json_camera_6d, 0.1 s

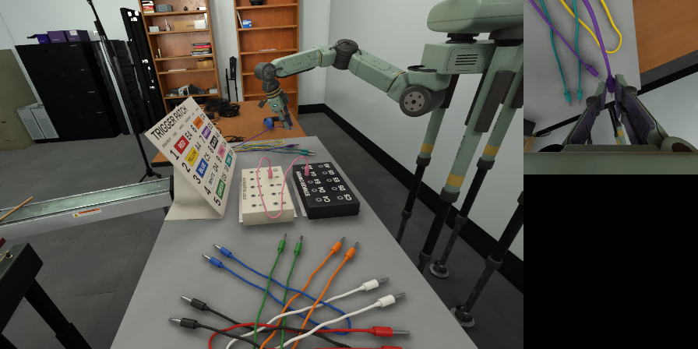R 113 -223 1090, 41 72 57, 23 -68 69, 13. Base. Camera 447, -6 -87 -49
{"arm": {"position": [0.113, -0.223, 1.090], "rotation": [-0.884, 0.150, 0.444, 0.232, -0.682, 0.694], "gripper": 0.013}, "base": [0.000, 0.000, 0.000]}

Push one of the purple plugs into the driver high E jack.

{"arm": {"position": [0.119, -0.238, 1.058], "rotation": [-0.940, 0.043, 0.338, 0.228, -0.658, 0.718], "gripper": 0.000}, "base": [0.000, 0.000, 0.000]}
